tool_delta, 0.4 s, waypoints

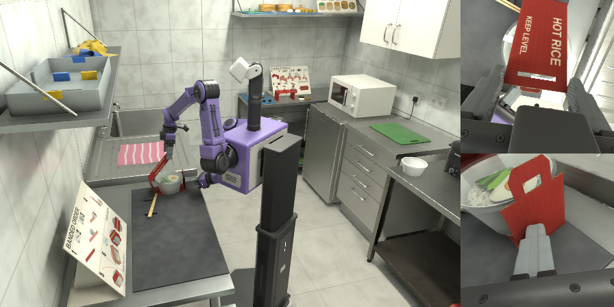R -217 941 1537, -89 37 26, 28 0 96, 0. L -313 759 1527, -14 99 -4, -32 0 95, 80. Base. Camera 986, 0 44 90, 100 -1 0

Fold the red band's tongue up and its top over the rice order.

R500499501 L425500558500483500497 B500500500
